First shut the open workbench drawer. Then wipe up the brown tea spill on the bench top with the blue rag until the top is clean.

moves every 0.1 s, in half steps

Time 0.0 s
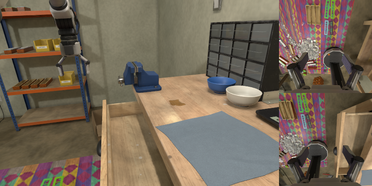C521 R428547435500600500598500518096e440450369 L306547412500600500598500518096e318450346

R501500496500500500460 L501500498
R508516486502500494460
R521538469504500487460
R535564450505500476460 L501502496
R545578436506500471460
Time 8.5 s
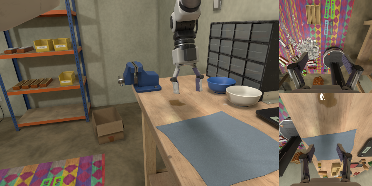C521 R537552387505596472598500519066e530459335 L306547412500600500598500518096e318450346

R536562440486500498500
R537564438486500498500
R529558448488500497500
R519548462492500498500
R510540474
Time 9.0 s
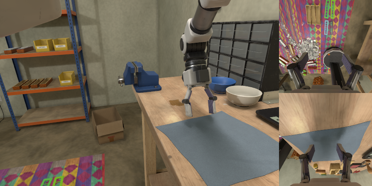C521 R545567374506592462598501518066e535468333 L306547412500600500598500518096e318450346

R504538478498500499500
R503538484
R502536486
R500522492501500498500
hold
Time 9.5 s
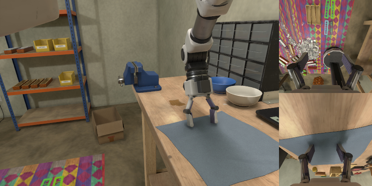C521 R546574372507592462598500518067e534471335 L306547412500600500598500518096e318450346

hold
hold
R501512496500500500490
R501512496500500500490
R502512494500500500490
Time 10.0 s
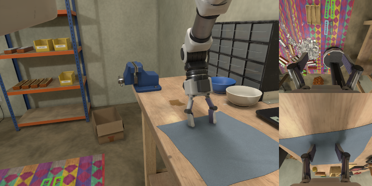C521 R546573372507592462598500519060e534471335 L306547412500600500598500518096e318450347

R502514494500500500490
R502514494500500500490
R502518494500502500490
R502518492500502500490
R502520492500500500490
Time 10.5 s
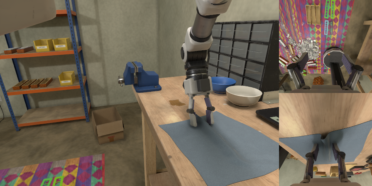C521 R545573372507592462598500518043e534471335 L306547412500600500598500518096e318451347

R504520493498500499490
R504520495498500499490
R504520495500500500490
R504522493500500500490
R504522493501500498490
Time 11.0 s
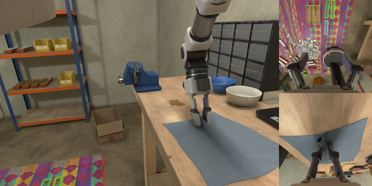C521 R545572372507592462598500519017e534471335 L306547412500600500598500518096e318451347

R504522493501502498491
R504522495500502500492
R506520495500500500495
hold
hold
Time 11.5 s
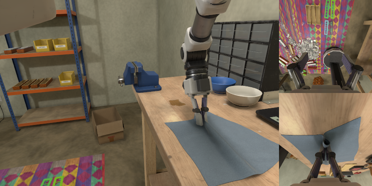C521 R545573372507592462598500519002e534471335 L306547412500600500598500518096e318451347

hold
hold
hold
hold
hold
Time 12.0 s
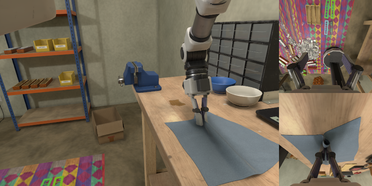C521 R545573372507592462598500519002e534471335 L306547412500600500598500518096e318451347

hold
hold
hold
hold
hold
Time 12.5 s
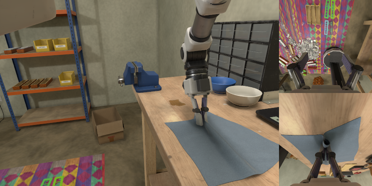C521 R545573372507592462598500519002e534471335 L306547412500600500598500518096e318451347

hold
hold
hold
hold
hold
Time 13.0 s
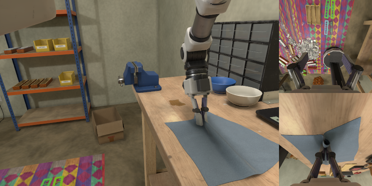C521 R545573372507592462598500519002e534471335 L306547412500600500598500518096e318451347

hold
hold
hold
hold
hold
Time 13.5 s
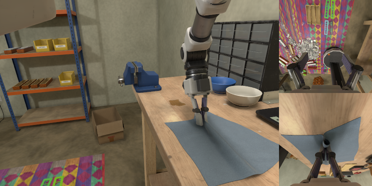C521 R545573372507592462598500519002e534471335 L306547412500600500598500518096e318451347

hold
hold
hold
hold
hold
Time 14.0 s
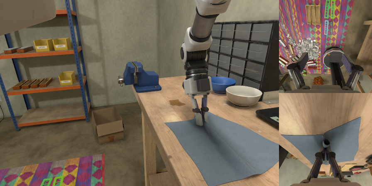C521 R545573372507592462598500519002e534471335 L306547412500600500598500518096e318451347

hold
hold
hold
hold
hold
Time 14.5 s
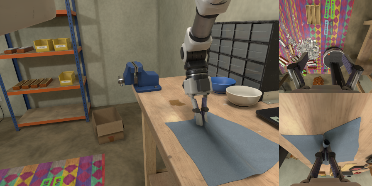C521 R545573372507592462598500519002e534471335 L306547412500600500598500518096e318451347

hold
hold
R503516497502502499500
R502500515509508498500
R497480539517512499500
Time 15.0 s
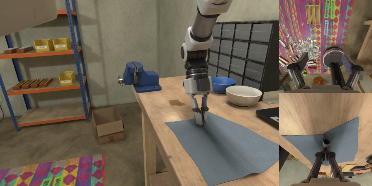C521 R545572373506593463599500517002e534471334 L306547412500600500598500518096e318451347

R492470564526518497500
R484466577530522496500
R483480582532524497500
R483494589534524497500
R484504591536526498500
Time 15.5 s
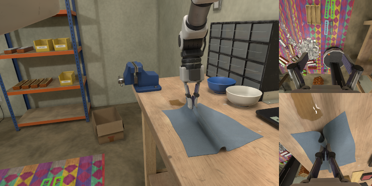C521 R543568394504599487600495497002e530466338 L306547412500600500598500518096e318450346

R484504591538526498500
R487504590538524498500
R485504589536524498500
R485504589536524498500
R483506589534524497500
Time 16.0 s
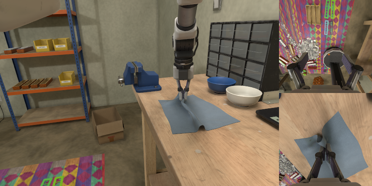C521 R540569414506599512597497477002e522465348 L306547412500600500598500518096e318450346

R486512577528520498500
R489518568521514500500
R491524552
R492528541508502500500
R493522523
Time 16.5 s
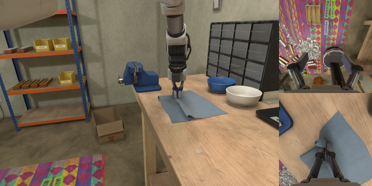C521 R538573431509596526594500467002e513471358 L306547412500600500598500518096e318450346

hold
hold
hold
R502516486
R506514466
